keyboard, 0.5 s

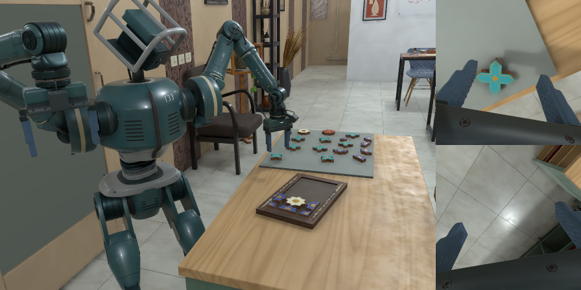R -325 230 725, 0 100 0, 87 0 50, 110. L 218 510 1430, 1 100 -1, -90 0 -43, 74. Base. Camera 1384, -2 32 95, 100 5 0

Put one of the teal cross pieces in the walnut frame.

L> a2 f7 w28 q6
